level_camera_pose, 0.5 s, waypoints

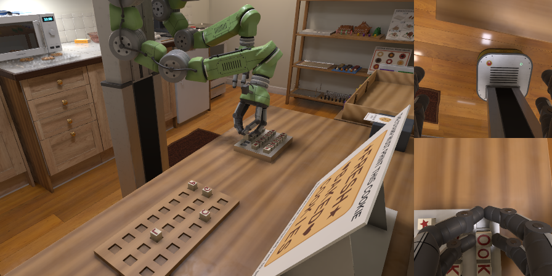R 118 419 857, -29 88 -37, -80 0 60, 0, tips 18 -5 146, 18 8 146, -18 17 147, -18 -16 146. L 158 359 1226, 0 100 0, -46 0 -89, 126, tips 18 74 147, 18 -74 147, -18 -74 147, -18 74 147. Base. Camera 486, -1 46 89, 100 2 0
R530605464471588463420500560000t500500500i500500500m500500500r500500500 L539590557500600500454500411126t500500500i500500500m500500500r500500500 B500500500

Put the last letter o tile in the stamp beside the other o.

R530609464471588463420500560000t500502499i500497499m500495498r500506498 L540590557500600500454500411126
